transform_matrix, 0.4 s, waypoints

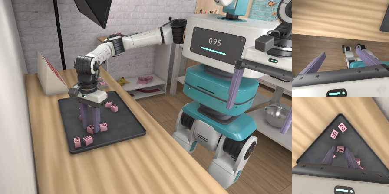R 522 -240 28, 0 0 -100, 39 -92 0, 42. L 290 241 255, 0 0 -100, 4 -100 0, 128. Base. Camera 810 375 530, -60 -64 -48, -75 66 6
right matrix: 0.919 0.394 -0.005 0.522 0.394 -0.919 -0.003 -0.240 -0.005 0.001 -1.000 0.028; gripper: 0.042
left matrix: 0.999 0.037 0.002 0.290 0.037 -0.999 0.001 0.241 0.002 -0.001 -1.000 0.255; gripper: 0.128
base: 0.000 0.000 0.000

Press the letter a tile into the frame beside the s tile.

right matrix: 0.915 0.404 -0.001 0.522 0.404 -0.915 -0.001 -0.240 -0.002 0.000 -1.000 0.028; gripper: 0.000
left matrix: 0.999 0.037 0.005 0.290 0.037 -0.999 0.001 0.241 0.005 -0.001 -1.000 0.255
base: -0.001 0.000 0.000
